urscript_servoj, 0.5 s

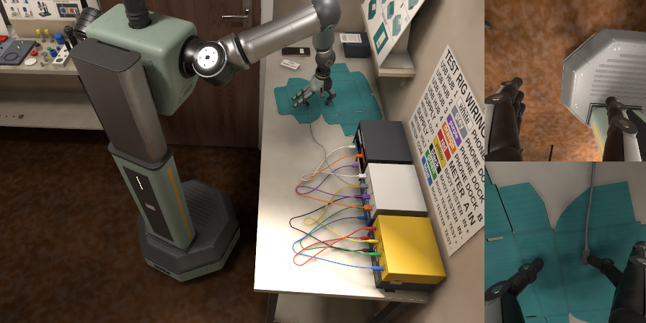R joints -54 132 9 97 -36 17 14, 486 -478 841, 0 -1 -100, -46 89 -1, 67, tips 0 -43 141, 23 101 130, 0 42 142, -23 101 130. L joints 29 41 -128 90 -3 -41 -150, 98 254 470, 0 0 -100, 0 -100 0, 126, tips 0 76 145, 23 -74 147, 0 -74 147, -23 -74 147. Torso joints 730. Base. Camera -669 -722 1891, 54 29 -79, 45 -89 -2
servoj([-0.9499, 2.3070, 0.1589, 1.6910, -0.6225, 0.2948, 0.2357]) # right
rq_move(119) # right
set_thumb([0.000, -0.043, 0.141]) # right
set_index([0.023, 0.101, 0.130]) # right
set_middle([0.000, 0.042, 0.142]) # right
set_ring([-0.023, 0.101, 0.130]) # right
servoj([0.5138, 0.7158, -2.2332, 1.5714, -0.0515, -0.7201, -2.6234]) # left
rq_move(0) # left
set_thumb([0.000, 0.076, 0.145]) # left
set_index([0.023, -0.074, 0.147]) # left
set_middle([0.000, -0.074, 0.147]) # left
set_ring([-0.023, -0.074, 0.147]) # left
set_torso([0.730])
set_base([0.000, 0.000, 0.0000])

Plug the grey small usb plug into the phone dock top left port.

servoj([-0.7789, 2.2327, 0.0980, 1.7780, -0.6610, 0.3330, 0.1954]) # right
rq_move(162) # right
set_thumb([0.000, -0.032, 0.129]) # right
set_index([0.023, 0.103, 0.129]) # right
set_middle([0.000, 0.030, 0.130]) # right
set_ring([-0.023, 0.103, 0.129]) # right
servoj([0.5135, 0.7157, -2.2335, 1.5717, -0.0507, -0.7210, -2.6237]) # left
set_base([0.000, 0.000, 0.0001])
